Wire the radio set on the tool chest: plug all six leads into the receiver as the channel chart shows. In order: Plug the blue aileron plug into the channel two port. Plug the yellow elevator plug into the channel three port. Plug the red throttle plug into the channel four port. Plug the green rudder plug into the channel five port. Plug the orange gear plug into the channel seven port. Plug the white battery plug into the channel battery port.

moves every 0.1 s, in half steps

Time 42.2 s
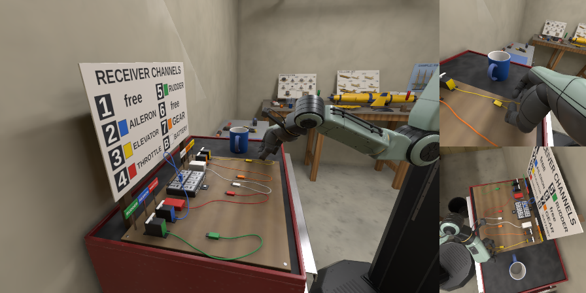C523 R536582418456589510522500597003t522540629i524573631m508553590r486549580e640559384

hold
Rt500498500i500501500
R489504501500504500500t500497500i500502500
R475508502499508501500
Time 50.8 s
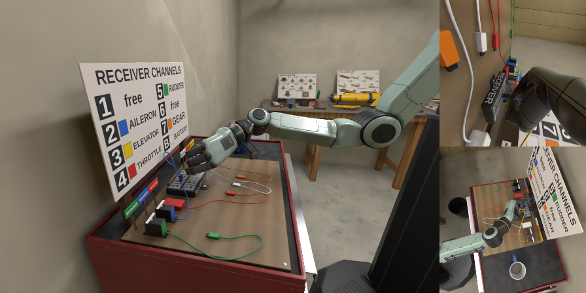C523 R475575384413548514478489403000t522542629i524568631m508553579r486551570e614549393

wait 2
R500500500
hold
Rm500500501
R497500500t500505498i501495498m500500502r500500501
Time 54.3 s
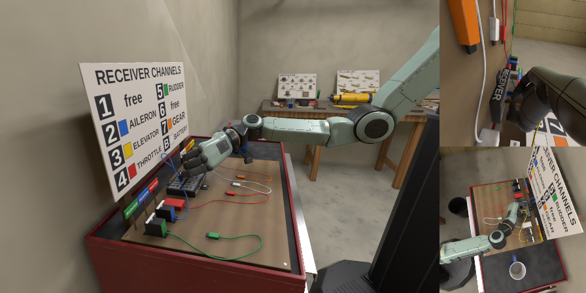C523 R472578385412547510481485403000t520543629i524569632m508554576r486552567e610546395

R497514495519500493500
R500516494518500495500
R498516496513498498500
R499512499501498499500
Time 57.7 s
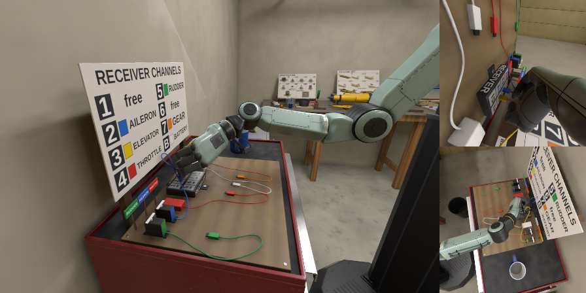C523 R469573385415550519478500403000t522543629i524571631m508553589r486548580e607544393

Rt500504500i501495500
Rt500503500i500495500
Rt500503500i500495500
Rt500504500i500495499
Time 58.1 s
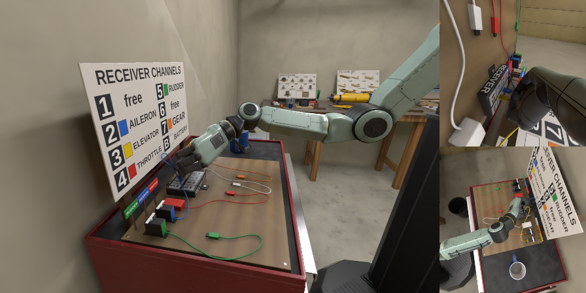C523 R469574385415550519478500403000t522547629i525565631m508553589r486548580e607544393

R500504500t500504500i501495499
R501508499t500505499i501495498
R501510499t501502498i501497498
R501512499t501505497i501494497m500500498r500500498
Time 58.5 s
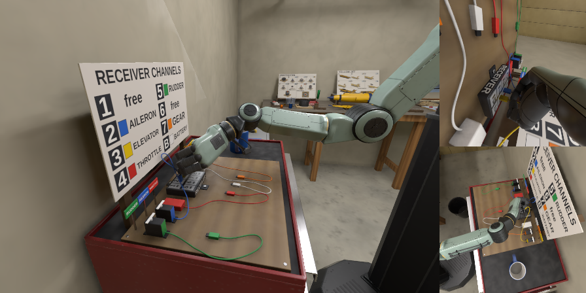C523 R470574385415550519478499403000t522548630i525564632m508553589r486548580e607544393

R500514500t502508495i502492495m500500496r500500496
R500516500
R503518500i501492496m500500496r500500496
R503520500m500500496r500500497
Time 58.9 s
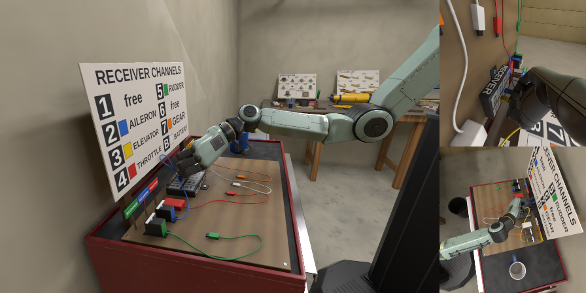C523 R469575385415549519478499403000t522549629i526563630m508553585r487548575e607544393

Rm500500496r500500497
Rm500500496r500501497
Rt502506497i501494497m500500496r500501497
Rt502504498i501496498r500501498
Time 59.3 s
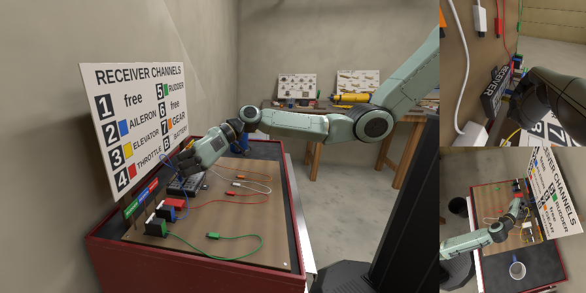C523 R469575385415550519478499403000t521549629i525563631m508553579r486549571e607544393

Rm500500501r500501500
hold
R501510501t501501499i500499499m500500502r500500503
R501504501t501496500i499505500m500501505r500499506
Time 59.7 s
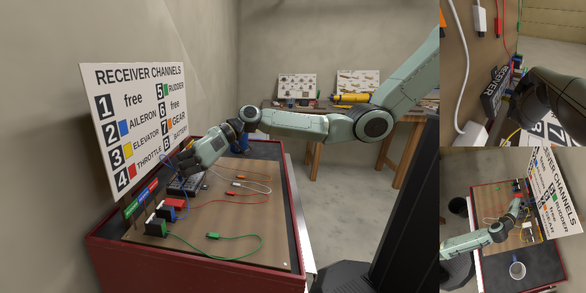C523 R470575385415550519478499403000t521548629i525564631m508553580r486550572e607544393

R501500501t501493500i499508500m500501506r500498508
R503496500t501492500i499508500r500499506
R513492498t501494500i499507500m500500503
R524490494t500498500i499503500m500500502
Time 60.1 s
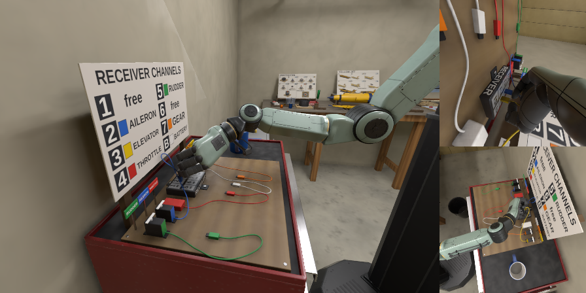C523 R471575385416550519478500403004t522540628i524573631m508554586r487548580e608545393

R528488493499502499500m500500502
R527490494494504495500i500499500
R520488496490510491500m500499502
R518488497485514484500
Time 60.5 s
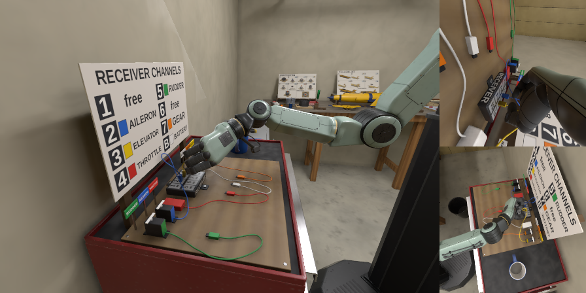C523 R477572384418554520474496404004t522540629i524573631m508553588r487548580e613548392

R520484496478520480500
R521482494472526475500
R522484493469530472500
R522486493467532474500
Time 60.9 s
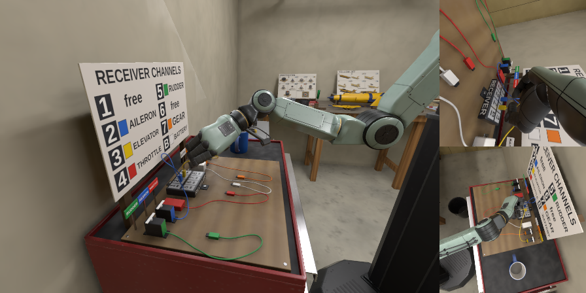C523 R482570383434572521455484412004t522540629i524573631m508553589r487548580e614549391

R522490493464534474500
R524494491463538473500
R525498490463540473500
R525500490464542474500
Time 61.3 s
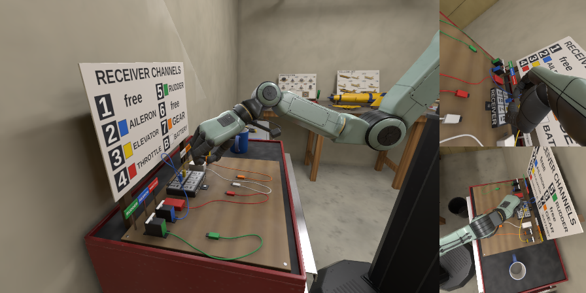C523 R488569380456589514428474435004t522540629i524573631m508553589r487548580e615549389

R522500490464544474500
R522502490467546474500
R522502490469548475500
R522504490469550475500
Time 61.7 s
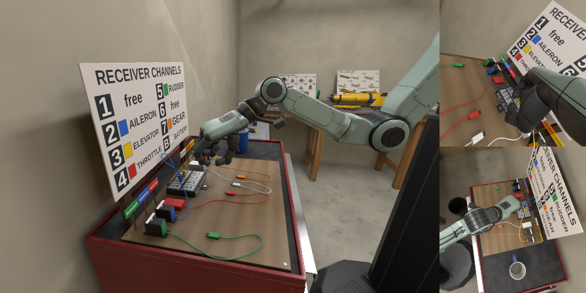C523 R494570378477597501407478472004t522540629i524573631m508553589r487548580e615550387

R523504489472552478500
R522502490476556479500
R522504490478560480500
R522502490478562483500
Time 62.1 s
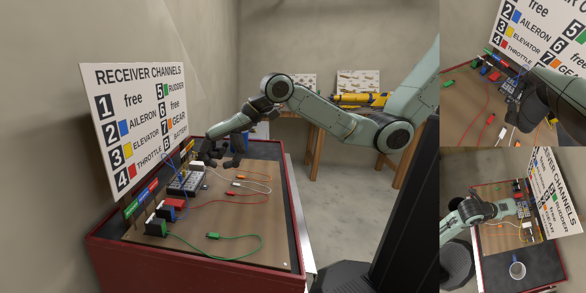C523 R500571375491599487402493517004t522540629i524573631m508553589r487548580e615550384

R523504489481564486500
R523504489487566488500
R525504487490566491500
R523504486491568495500
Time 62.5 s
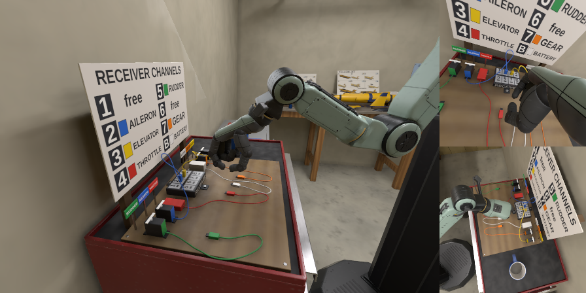C523 R506571373490597479423506563004t522540629i524573631m508553589r487548580e615549379

R523504486494568500500
R523504486497568503500
R525508484500568506500
R523508483502568510500
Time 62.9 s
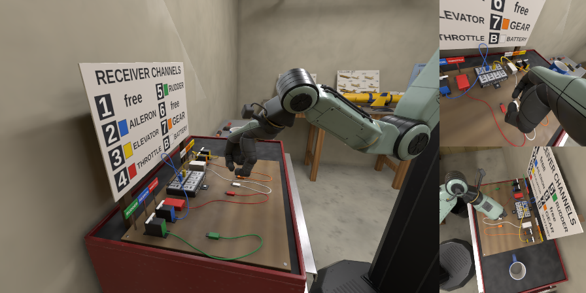C523 R510572370477596484465507593004t522540629i524573631m508553589r487548580e615549372

R523508483505564512500
R522508484507558514500
R519510485507552517500
R516512488507542514500
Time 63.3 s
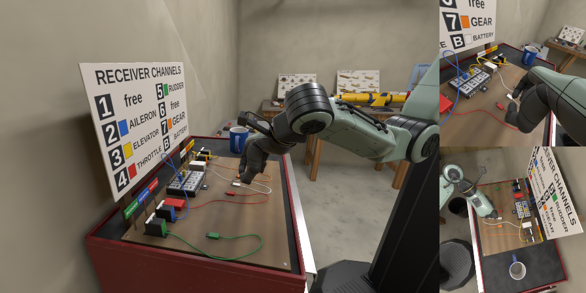C523 R515574367462592502510502599004t522540629i524573631m508553589r487548580e614547366

R511514491506532511500
R507516493503524508500
R501522496500514506500
R493532502500506503500
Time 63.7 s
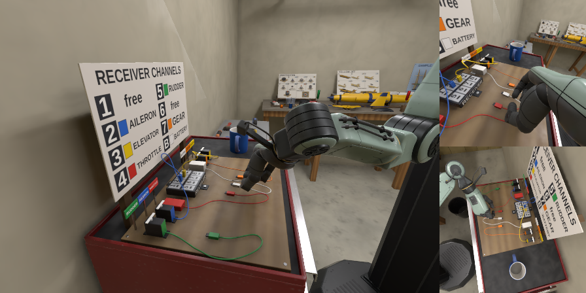C523 R516577366456589513529500596004t522540629i524573631m508553589r487548580e613545363

R490530502
R494516500
hold
hold
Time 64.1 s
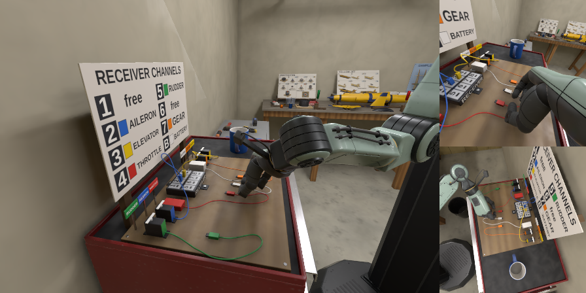C523 R515582367456589513529500596004t522540629i524573631m508553589r487548580e612545363

hold
hold
R483506507t500498500i500502500
R469514510
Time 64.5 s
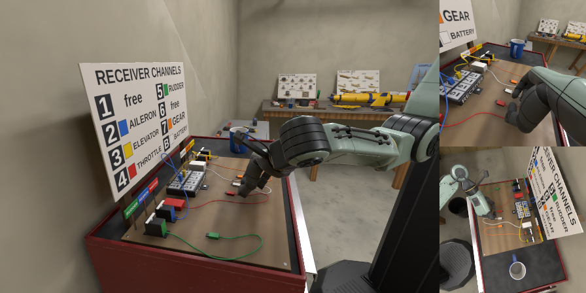C523 R513582367456589513529500596004t522540629i524573631m508553589r487548580e611544363

R469522510t500498500
R478528507501498499500
R489524504
R499518501
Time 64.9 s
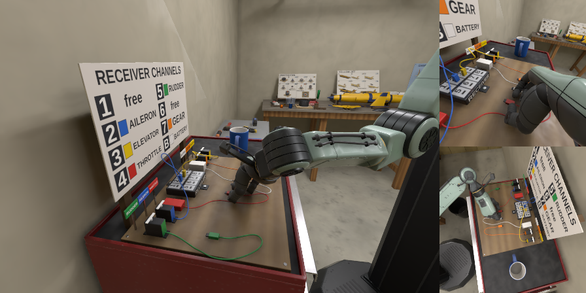C523 R508588369457589513529499596007t522538629i524575630m508553589r487548580e607542363

R503512500499500501500
hold
Ri499501501
hold
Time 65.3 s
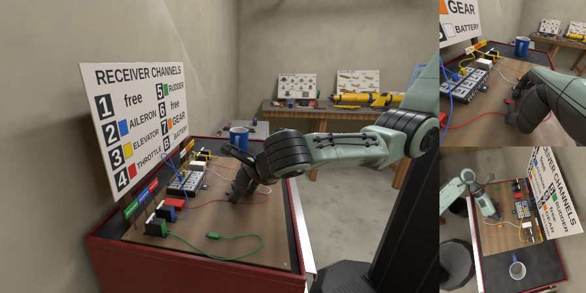C523 R508588369456589514529499596007t522538629i524574630m508553589r487548580e608542362

Rt500502500i499500501
R500508500t500505500i500496501
R500506500
Rt500503500i500495500
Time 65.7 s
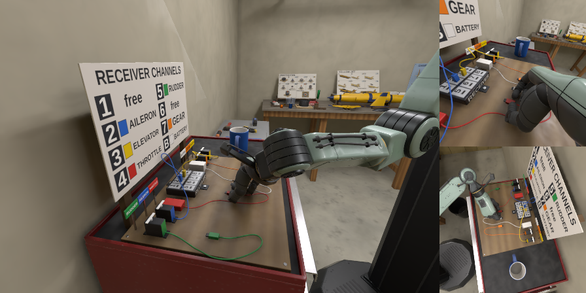C523 R508588369457589514529499596001t522542629i524571631m508553589r487548580e607542362

R500506500t500503500i500495500
Ri500496500
Rt500499499i500500499
Rt501501498i501498498m500500498r500500498
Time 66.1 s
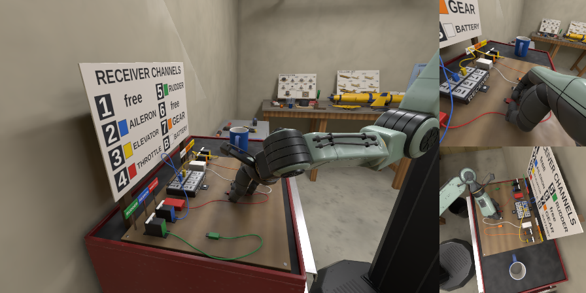C523 R508588369457589513529500596000t522542629i524568631m508553589r487548580e608542363

Rt501503498i501497498m500500496r500500496
hold
R501502501t500504499i500497499m500500496r500500496
R501492501m500500496r500500497
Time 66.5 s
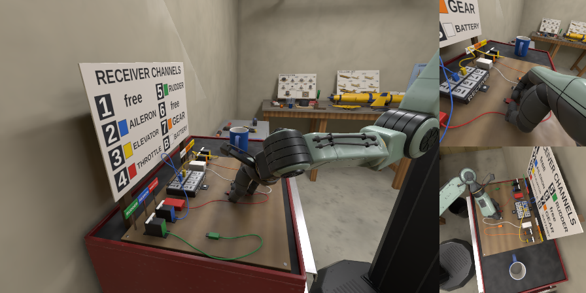C523 R508588369457589513529500596000t523542628i525568630m508553585r487548575e608542363

R500478500i500496499m500500496r500500497
R494462500t500503499i500497499m500500496r500501497
R487454502t500502499i500498499
R479456506m500500499r500501499
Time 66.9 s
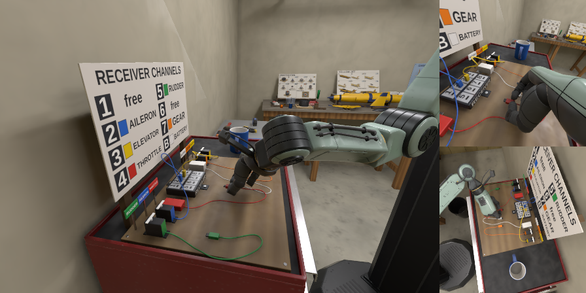C523 R507581369457589513528500596000t522542629i524568631m508553580r486549572e606541362

R475464507m500500501
R483482504m500500502r500500501
hold
R500500500
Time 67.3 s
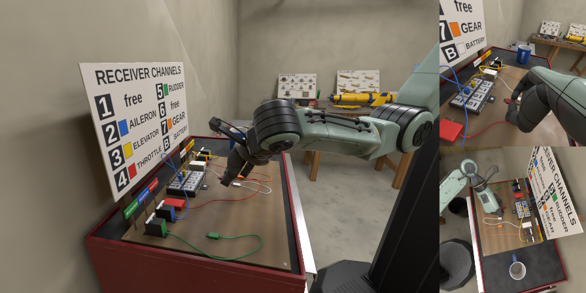C523 R503576370457589513529500596000t522542629i524568631m508553581r487550572e603538362

hold
R500500500500498500500
R497498503498490496500
R493494507495480490500
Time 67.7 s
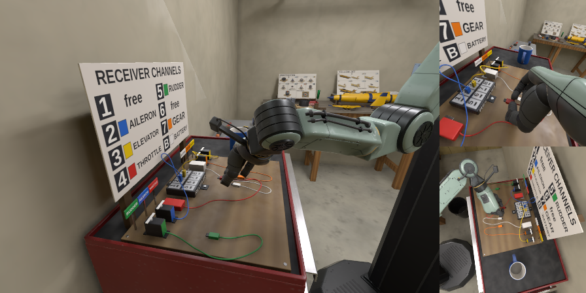C523 R503576370457590511525500597000t522542629i524568631m508553581r487550572e603539363

R491490510495470488500
R489490512495462485500
R488490511493452483500
R485490514493444483500
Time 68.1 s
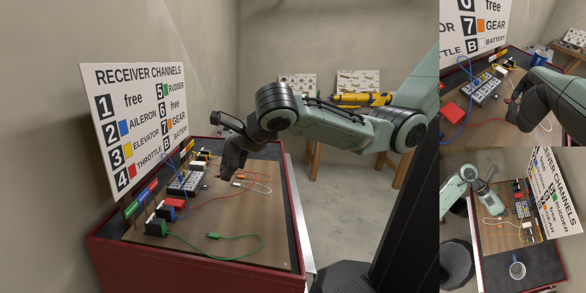C523 R501574372467594496497503600000t522542629i524568631m508553581r487550572e605541368

R485490514495438485500
R487490515495434488500
R487492515499432492500i501497499
R484492515501432496500t501503499i501497498m500500499r500501499
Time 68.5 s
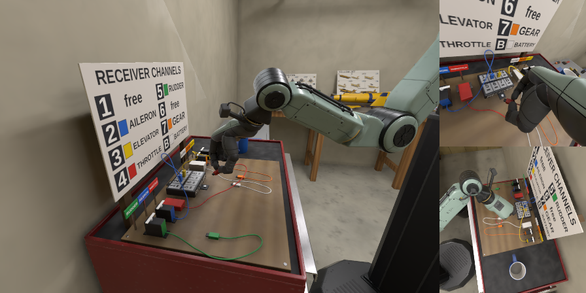C523 R499572374484597481450508586000t522542629i525568631m508553581r487550572e607544375

R482492514503432500500t501504498i501496498m500500497r500501498
R484494512506430502500r500501497
R487496512510432506500t500505498i500495498m500501497r500501497
R485496514512434511500m500501497
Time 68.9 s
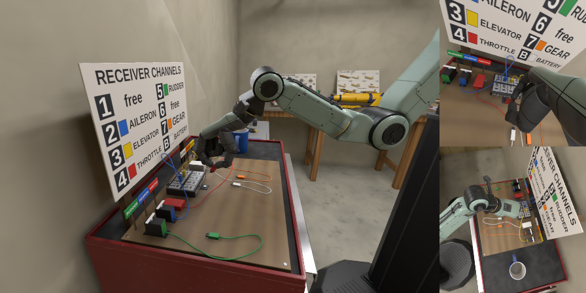C523 R495571377494598481413504549000t522542629i525568631m508553578r486551569e608545382

R484496512514436515500r500501498
R485496511517438517500t501506497
R486496509520442520500
R485498511523446523500
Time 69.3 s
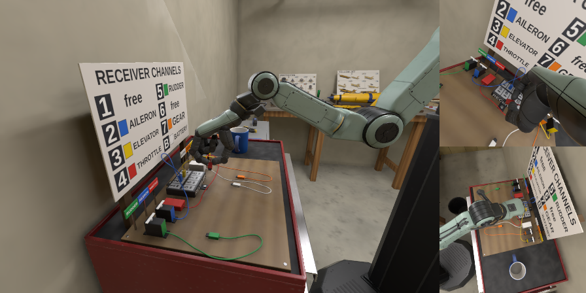C523 R492569380489599490401489503000t522542629i524568631m508554576r486552567e609546387

R487498512524448524500
R488498511527448524500
R488498511528452525500
R486498509530454526500
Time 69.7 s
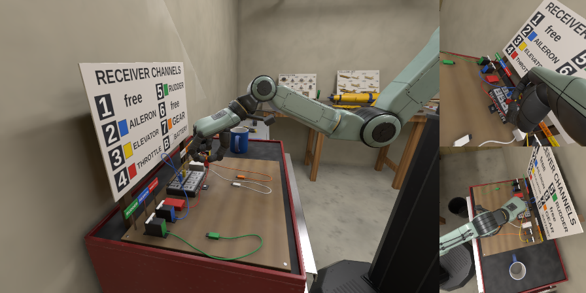C523 R488569383472596503411475461000t522542629i524568631m508554576r486552567e611547390

R485498511533456526500
R487498512534458528500
R487500512533460529500
R487502512533462529500
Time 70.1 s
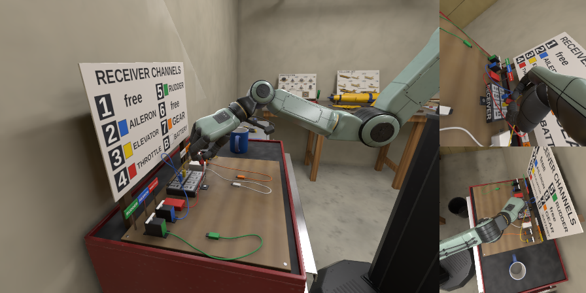C523 R484568386449585514435473428000t522542629i524568631m508554576r486552567e612547392

R485502514533466529500
R487506512533468529500
R487508512530468529500
R488512511529472528500
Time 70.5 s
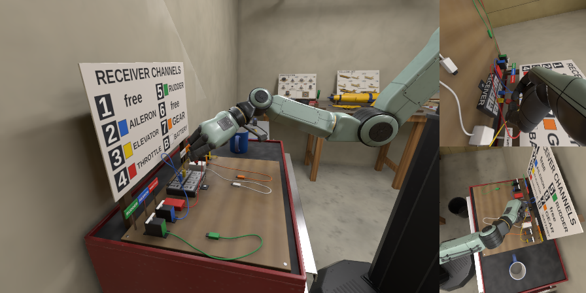C523 R480568389428567517462482409000t522542629i524568631m508554576r486552567e613548394

R489514509527478527500
R493516507521482521500
R496516504515486516500t501505498
R496516502511492512500t501503499i501497498r500500501
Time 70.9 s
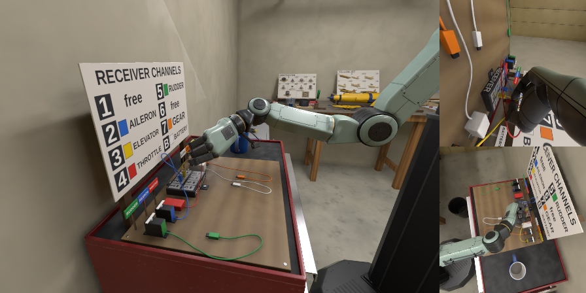C523 R477571390415551516478492403000t522542629i524568631m508554576r486552567e614548395

R497520500506496508500m500500502r500499502
R497522500m500499504r500498503
R497518500t500503499i500497499m500499504r500498503
R497508500m500499503r500499503
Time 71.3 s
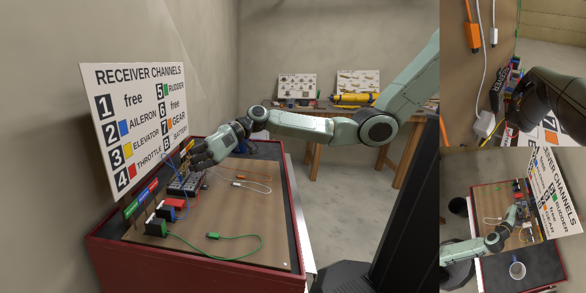C523 R476575390413547516479494402000t522542629i525568631m508553580r486550570e614548395

hold
hold
hold
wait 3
R501498499
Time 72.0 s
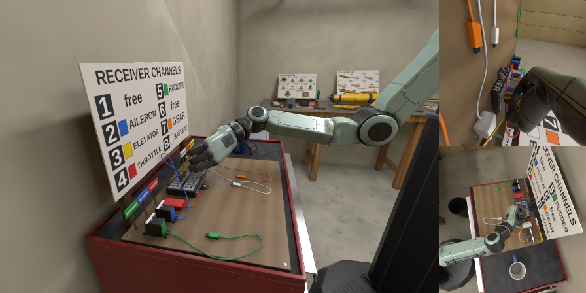C523 R476575390413548515479494402000t522542629i524568631m508552581r486550572e614548395

hold
hold
hold
R496504502500498500500t501504498i501496498m500500501r500500501
R493508502t501507497i501493497
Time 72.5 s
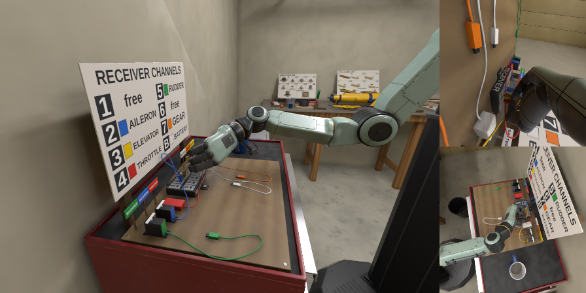C523 R476575390413547515480494402000t522542629i524568631m508552581r486550572e614548396

R490506502t501511495i502490494m500501499r500501498
R490504502499498501500m500501497r500501497
R489500501t501512495i502489494m500500496r500501497
R490500502m500500497r500501497
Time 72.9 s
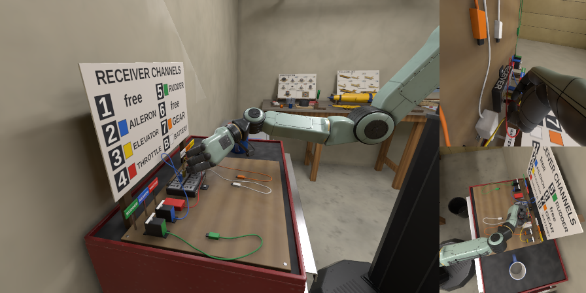C523 R474576391413547514481494402000t521542629i524568631m508553579r486551570e611547396

Rm500501498
R499500501
hold
R500500500
hold
R501504499
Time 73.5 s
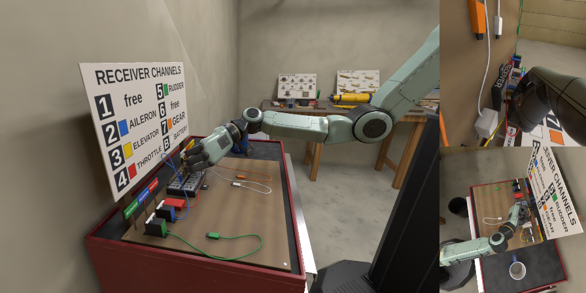C523 R473576391413547514481494402000t521542629i524568631m508554577r486552568e610546396

R501506499
hold
R499504499
R499504499501498499500m500500499r500500499
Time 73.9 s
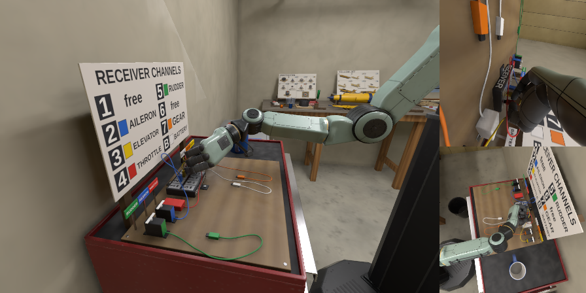C523 R473577391413547514481493402000t521542629i524568631m508554577r486552568e610546396

R499504499504498498500t503514492i503487492
R497506497510500498500t503517491i503484491
R497506497511500496500t503519490i503482489
R500506497507500498500t504520489i502481487
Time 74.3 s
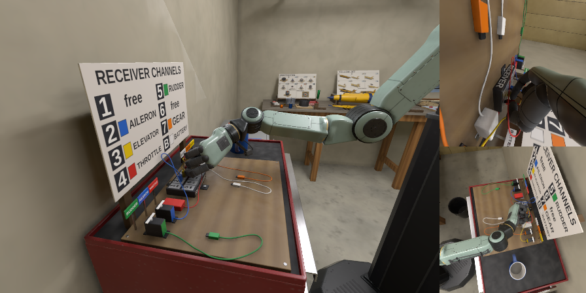C523 R473577390413547516482499402000t521543629i527568632m508554576r486552567e610546396

R500508500504498498500t504522487i502478485
R499508501497498500500t505523487i503477484
R500508503490500502500i504477484
R500508506485500502500
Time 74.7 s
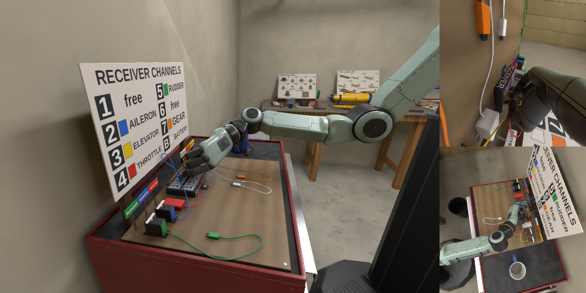C523 R473578390413547514483497402000t519544629i525568633m508554576r486552567e610546396

R499510507482498503500
R500512506483498504500
R499510504489500504500
R499512501499500499500
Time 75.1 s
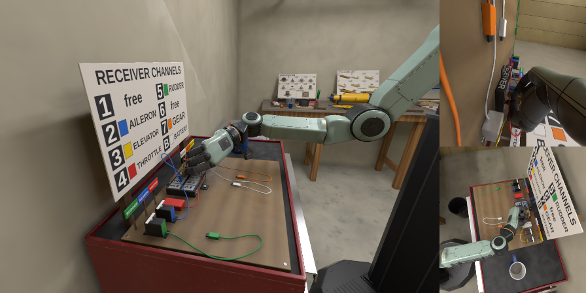C523 R473578391412546508484486402000t519544629i525568633m508554576r486552567e610545398

R497512500508500497500
R497512497515500498500
R498514496520498496500
R497514497518498495500
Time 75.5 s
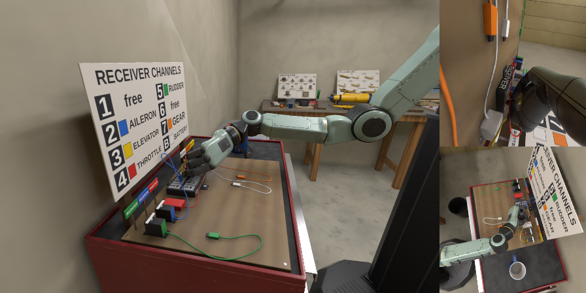C523 R473579390412547512484496401000t519544629i525568633m508554576r486552567e610546397

R497512497511500496500
R499512499501500499500
R500514503494498500500
R499514504486498501500
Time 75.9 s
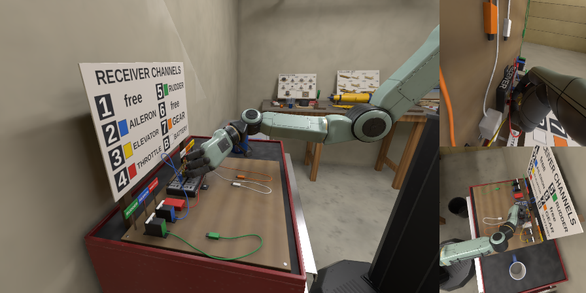C523 R473579390412547513485498401000t519544629i525568633m508554576r486552567e609545397

R500516506480500501500
R500516506485500502500
R499516504492498501500
R499514499504498498500
